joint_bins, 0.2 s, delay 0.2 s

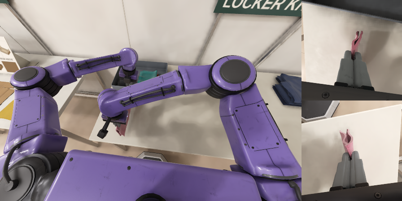R joints 111 -11 78 98 -53 -74 126, 278 193 995, -1 17 -99, -1 99 17, 4. L joints 98 41 80 96 -52 -114 -87, 522 194 994, 0 17 -99, 0 -99 -17, 5. Torso joints 783. Base. Head 7 57. Camera 120 9 1485, 54 7 -84, 12 -99 0

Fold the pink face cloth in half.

124 136 122 139 113 142 129 0 126 120 123 125 123 129 133 17 128 128 128 128 128 128
